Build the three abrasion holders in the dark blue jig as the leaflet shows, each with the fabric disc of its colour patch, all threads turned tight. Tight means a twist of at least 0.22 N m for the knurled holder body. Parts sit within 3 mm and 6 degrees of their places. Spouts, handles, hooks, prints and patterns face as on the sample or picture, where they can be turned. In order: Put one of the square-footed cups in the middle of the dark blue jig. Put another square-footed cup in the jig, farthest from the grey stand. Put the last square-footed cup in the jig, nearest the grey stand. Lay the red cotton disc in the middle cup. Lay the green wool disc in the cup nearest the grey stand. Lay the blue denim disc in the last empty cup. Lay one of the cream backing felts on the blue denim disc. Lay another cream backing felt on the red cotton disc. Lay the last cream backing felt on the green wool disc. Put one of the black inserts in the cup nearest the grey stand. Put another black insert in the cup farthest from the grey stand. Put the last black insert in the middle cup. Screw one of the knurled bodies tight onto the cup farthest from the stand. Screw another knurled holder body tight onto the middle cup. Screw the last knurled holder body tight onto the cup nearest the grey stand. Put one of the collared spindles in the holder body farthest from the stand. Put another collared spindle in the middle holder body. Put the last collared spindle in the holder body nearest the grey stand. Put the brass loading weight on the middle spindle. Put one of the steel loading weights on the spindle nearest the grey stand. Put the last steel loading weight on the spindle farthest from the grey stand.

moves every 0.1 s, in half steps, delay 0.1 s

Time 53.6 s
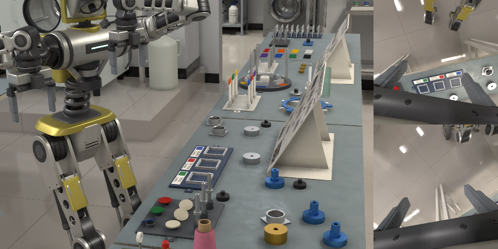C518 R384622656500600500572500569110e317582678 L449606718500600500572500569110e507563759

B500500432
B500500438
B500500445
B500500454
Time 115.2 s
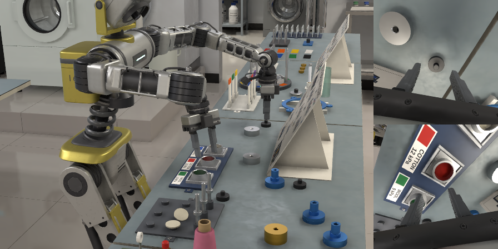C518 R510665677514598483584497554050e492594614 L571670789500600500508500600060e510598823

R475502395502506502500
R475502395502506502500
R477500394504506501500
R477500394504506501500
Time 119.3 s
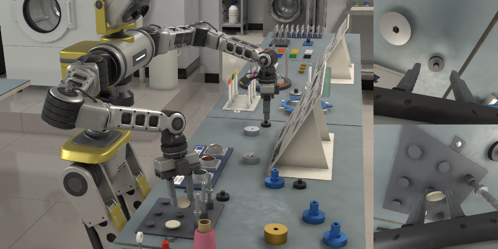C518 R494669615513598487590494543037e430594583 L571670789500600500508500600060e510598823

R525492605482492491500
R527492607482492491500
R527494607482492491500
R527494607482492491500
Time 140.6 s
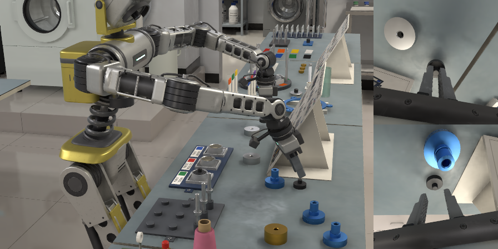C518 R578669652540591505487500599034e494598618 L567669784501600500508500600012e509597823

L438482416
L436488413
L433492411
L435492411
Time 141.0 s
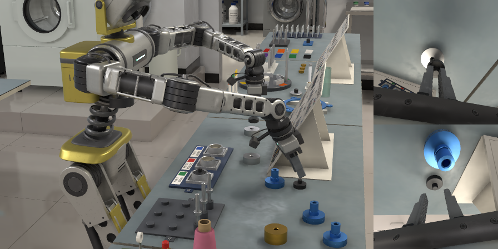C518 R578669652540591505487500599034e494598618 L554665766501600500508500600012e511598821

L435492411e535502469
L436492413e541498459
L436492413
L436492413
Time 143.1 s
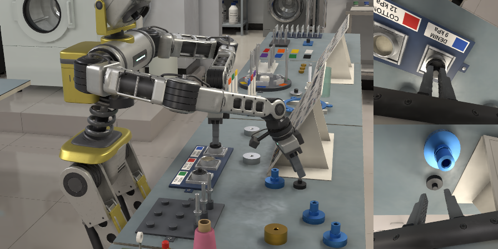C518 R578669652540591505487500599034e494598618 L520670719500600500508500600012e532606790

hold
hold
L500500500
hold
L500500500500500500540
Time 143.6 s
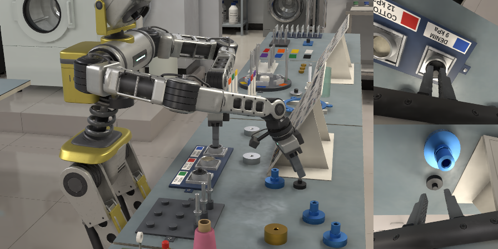C518 R578669652540591505487500599034e494598618 L520671719500600500508500600012e532607790

L500500500500500500540
L500500500500500500540
L500500500500500500524
hold
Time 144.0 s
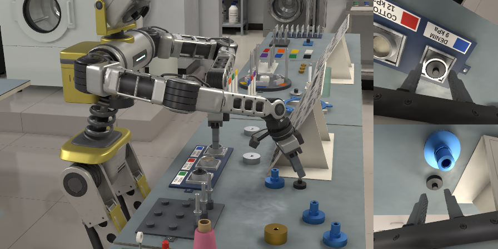C518 R578669652540591505487500599034e494598618 L520671719500600500508500600074e532607790

hold
L500498500
L500486500
L502472502
L517464515e498472519
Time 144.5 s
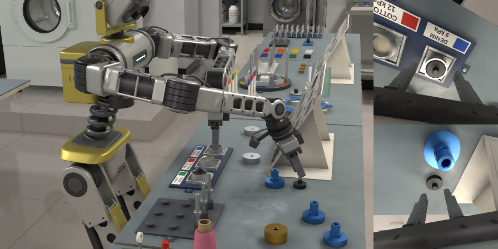C518 R578669652540591505487500599034e494598618 L520669719500600500508500600076e532605790

L535466532
L553476551
L568486564
L577492568
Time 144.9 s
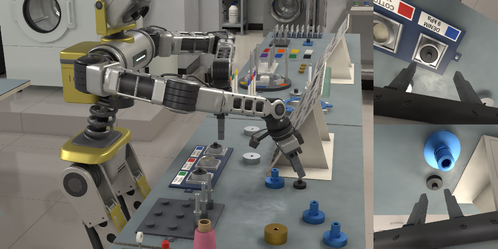C518 R578669652540591506487500599034e494598618 L529663727500600500508500600076e528600801

L577496570
L577498570
L578498572
L577498570
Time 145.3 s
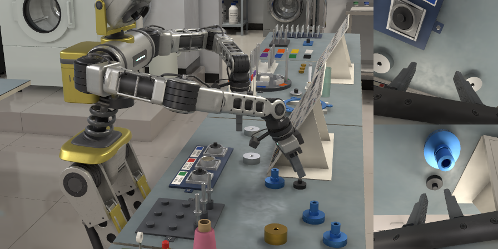C518 R578669652540591506487500599034e494598618 L546662743499600500508500600076e521599811

L575500569
L567506562
L555514552e492496510
L535520534
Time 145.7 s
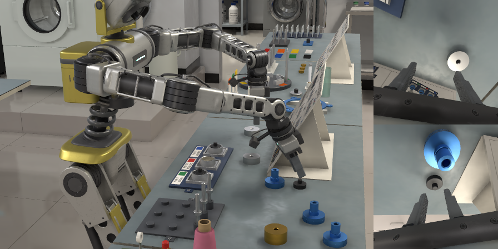C518 R578669652540591505487500599034e494598618 L561663757499600500508500600076e518598814

L520520516
L507514507
hold
hold
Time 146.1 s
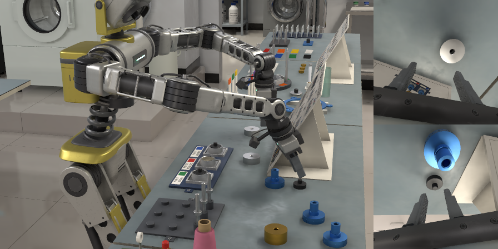C518 R578670652540591505487500599034e494598618 L564666760499600500508500600076e518598814

hold
hold
R500514500
R500528500
R500532500
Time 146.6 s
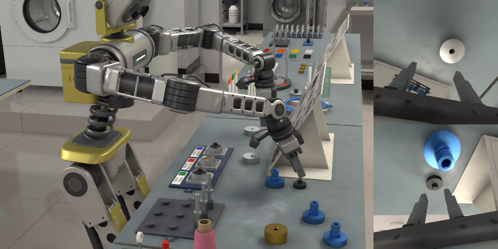C518 R578672652540592505487500599034e494600618 L564666760500600500508500600076e518598814

R500524500
R498514500
hold
R500500500
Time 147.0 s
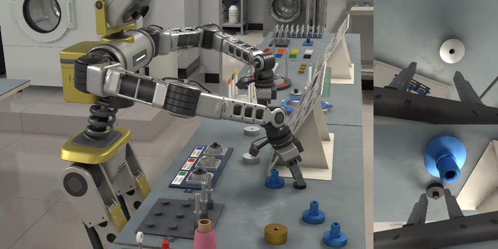C518 R578676652540591505487500599034e495602619 L564666760500600500508500600076e518598814

hold
R502500498500500500476
hold
hold
R498500502500500500497
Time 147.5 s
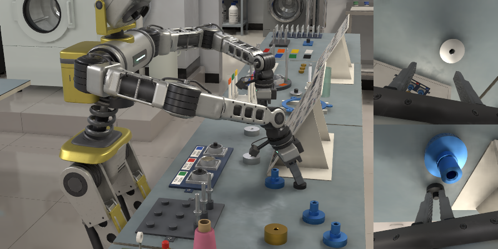C518 R578676652540591505487500599012e495602619 L564666760500600500508500600076e518598814

hold
R500500500500500500497
hold
hold
R500496500
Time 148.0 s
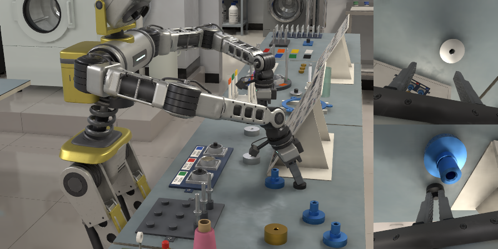C518 R578676652540591505487500599012e495602619 L564666760500600500508500600076e518598814

R500484500
R498468500500502498500
R485448509500504500500
R469434518500504500500
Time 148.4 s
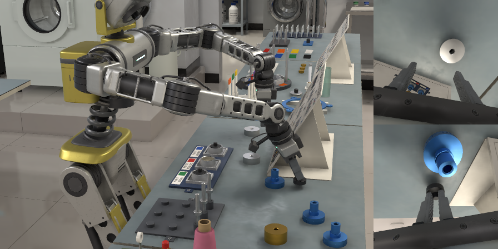C518 R576669653540591505488500599012e494598617 L564666760500600500508500600076e518598814

R449436533500506500500e485446476 Le500500500
R431452542500508500500
R420470551500508502500
R415482554500508502500
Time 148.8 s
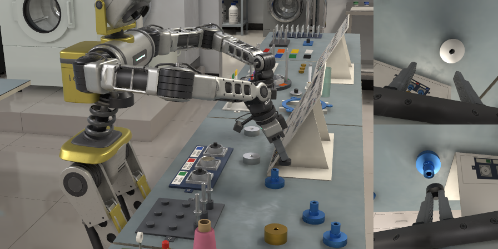C518 R563658662541591503493500600012e490588612 L564666760500600500508500600076e518598814

R413492554500508500500
R411500554500506500500
R413504556500506502500
R413506556500508502500
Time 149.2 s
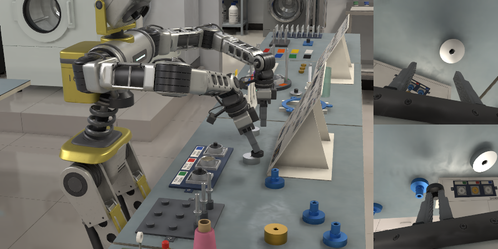C518 R542658675541591500499500600012e490586612 L564666760500600500508500600076e518598814

R413506556500508502500
R411508556500508502500
R413510556500508500500
R417512553500508500500
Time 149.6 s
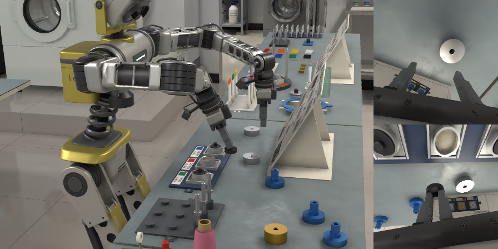C518 R525659685541591498505500600012e494587618 L564666760500600500508500600076e518598814

R427518545500506500500
R444524536500504502500
R467528521
R487528507
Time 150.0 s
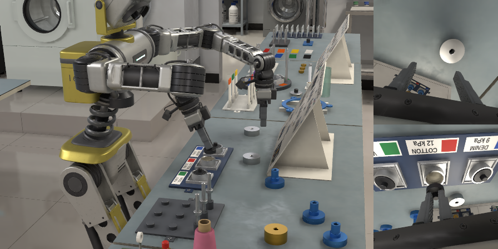C518 R513664693540592497508500600012e499592626 L564666760500600500508500600076e518598814

R498518500e503502504
Re501498506
hold
hold
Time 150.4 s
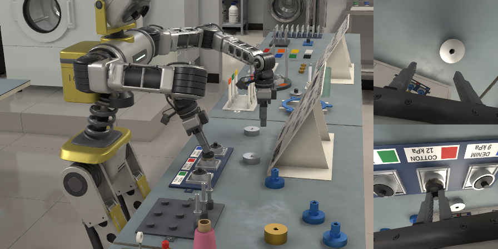C518 R513666693540592497508500600012e499592627 L564666760500600500508500600076e518599814

R500506498
R500512498
R500516500
R500516500
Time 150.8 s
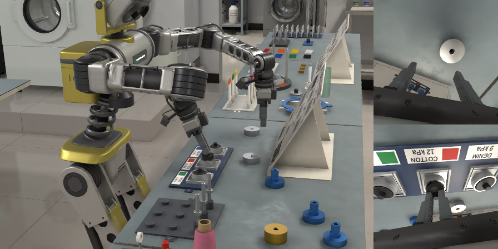C518 R512668693540592497508500600012e499594627 L564666760500600500508500600076e518599814

R500516500
R500514500
R500508500
hold
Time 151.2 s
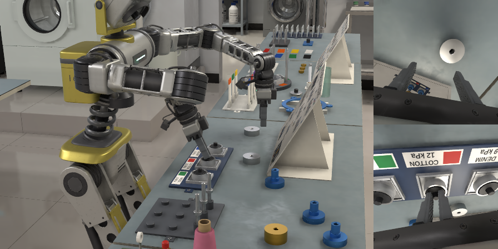C518 R512671693540592497508500600012e499596627 L564666760500600500508500600076e518598814

hold
R500502500500502500540
R500502500500502500540
R500500500500500500540
R500500500500500500525
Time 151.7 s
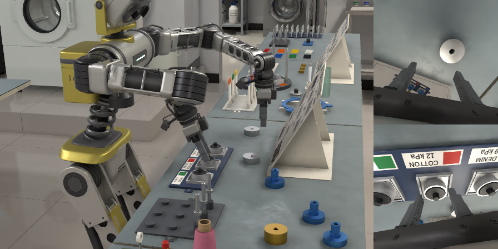C518 R512671693540592497508500600062e500596627 L564666760500600500508500600076e518599814

hold
hold
R500490500
R500476500
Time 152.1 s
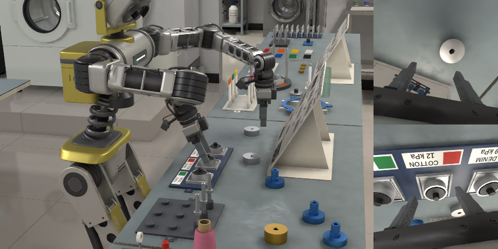C518 R512670693540592497509500600076e500595627 L564666760500600500508500600076e518599814

R511464492501498504500
R528460478500494508500
R549464462498492513500
R567476450500492518500
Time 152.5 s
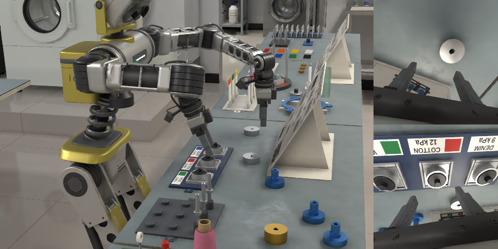C518 R518663688535594498505501600076e496588621 L564666760500600500508500600076e518599814

R580486441500490520500
R583492437500490520500
R583494437500490520500
R581496437500488520500
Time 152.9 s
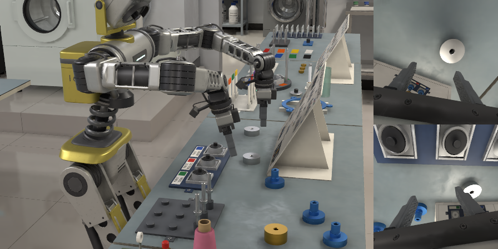C518 R536660675520598500498501600076e492586614 L564666760500600500508500600076e518599814

R581496437500488518500
R583496437500490518500
R578502442500490518500
R567510450499490515500
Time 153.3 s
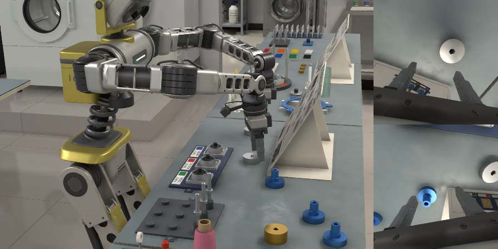C518 R553660662505600501490500600076e495590618 L564666760500600500508500600076e518599814

R548518464498494511500
R526524478
R509520492498498502500
R502510498
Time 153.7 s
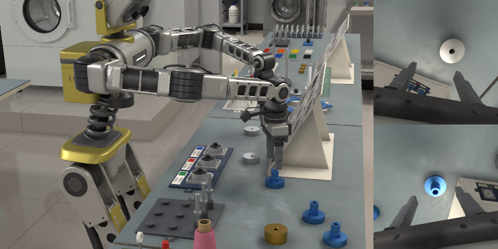C518 R560664657500600500487500599076e498594623 L564666760500600500508500600076e518599814

hold
hold
hold
R502518498
R502538500
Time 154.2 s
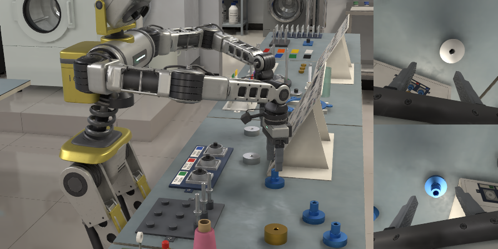C518 R560665657500600500487500599076e498594624 L564666760500600500508500600076e518599814

R502556500
R502560500
R500552500
R500536500
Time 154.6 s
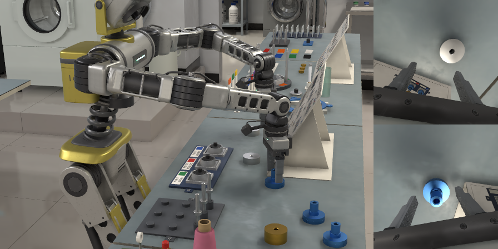C518 R560676657500600500487500599076e499601626 L564666760500600500508500600076e518599814

R500518500
hold
hold
R500498500500500500475
hold
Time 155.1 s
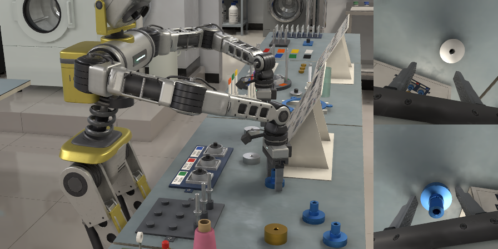C518 R560680657500600500487500599076e499602626 L564666760500600500508500600076e518599814

hold
hold
hold
hold
hold
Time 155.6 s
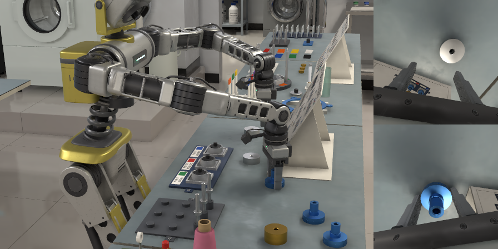C518 R560680657500600500487500599056e499602626 L564666760500600500508500600076e518599814

R500500500500500500492
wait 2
R500498500
R500484502500498500500
R497468507500494500500
R484456530500488500500
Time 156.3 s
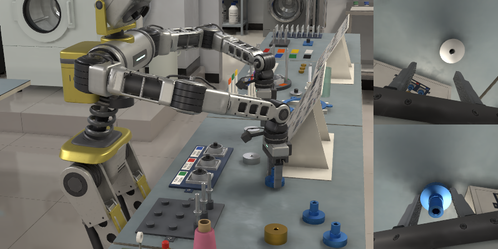C518 R560676657500600500485500599056e498600626 L564666760500600500508500600076e518599814

R466454554500482500500
R451460573500476500500
R443472585500472500500e505470507
R441482591500470502500
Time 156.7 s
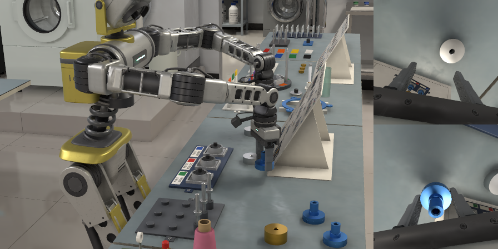C518 R550668672500600500469500595056e499594625 L564666760500600500508500600076e518599814

R441484591500470502500 L500500500
R443486591500470500500
R443486591500470500500
R441486593500470500500
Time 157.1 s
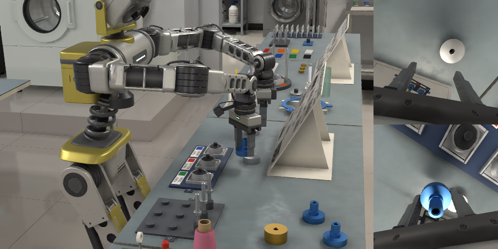C518 R538665691500600500448500586056e501591632 L564666760500600500508500600076e518599814

R441486591500470500500
R441492591500470502500
R442498589500472502500
R450512577500476502500
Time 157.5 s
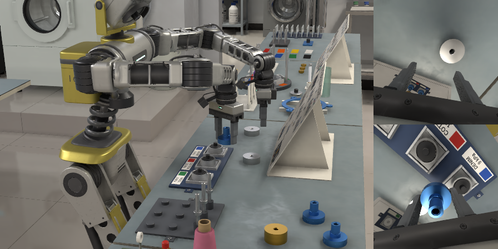C518 R525663711500600499431500572056e505591644 L564666760500600500508500600076e518599814

R463524558500480500500
R480532533502488500500
R492530512
R498518502
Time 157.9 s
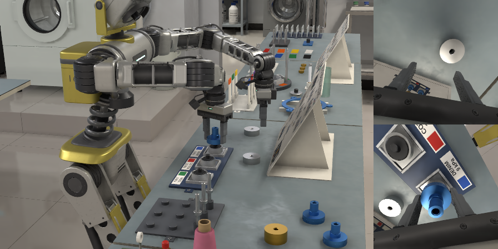C518 R520669719500600500424500565056e506594651 L564666760500600500508500600076e518599814

hold
hold
hold
R502504500
R504510499
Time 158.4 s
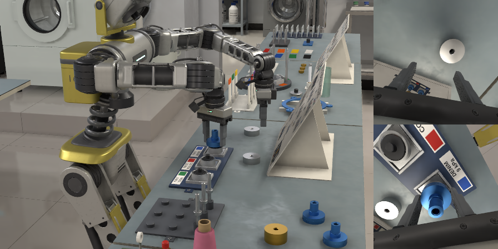C518 R519670719500600500424500565056e506595651 L564666760500600500508500600076e518599814

R502516500
R500516500500506500500
R500510500500542500500
R500504500500582500500
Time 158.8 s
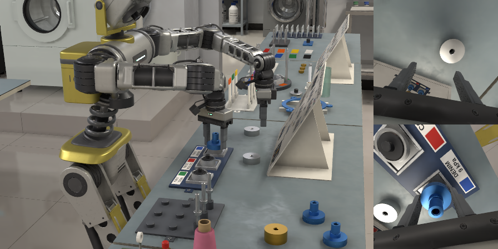C518 R520673719500600500428500569056e506597652 L564666760500600500508500600076e518599814

R500504500500602500500
R500504500500608500500
R500504500500608500500
R500504500500606500500
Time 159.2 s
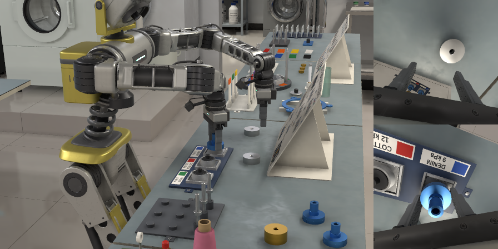C518 R520673719499600500493500600056e506597651 L564666760500600500508500600076e518599814

R500504500498606500500
R500504500498608500500
R500504500500608500500
R500504498500606500500
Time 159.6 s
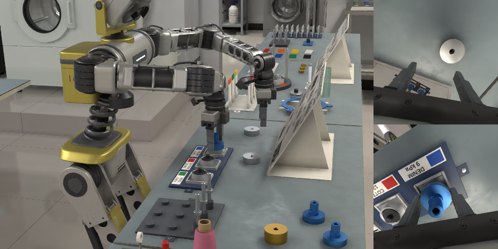C518 R520673719500600500565500576056e506598651 L564666760500600500508500600076e518599814

R500504498498606500500e501494504
R500504498498608500500
R500504498498608500500
R500504498498606500500
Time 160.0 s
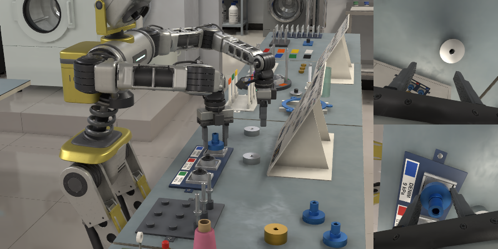C518 R520673719500600500600500508056e506597652 L564666760500600500508500600076e518599814

R500502498498606500500
R500502498500608500500
R500502498500608500500
R498502498500606500500
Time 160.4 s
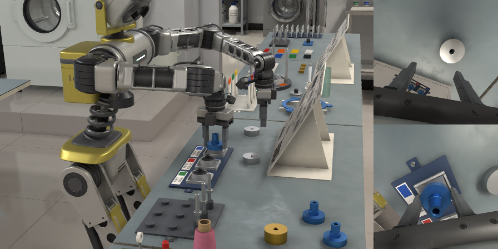C518 R520673719500600500576500436056e506598651 L564666760500600500508500600076e518599814

R498502498500606500500
R498502498500606500500
R498502500500606500500
R498502500500604502500
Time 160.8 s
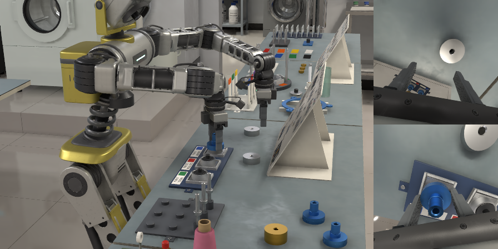C518 R520673719500600500509500400056e506599651 L564666760500600500508500600076e518599814

R498502500500604502500
R498502500500606500500
R498502500500606500500
R498502500500606500500
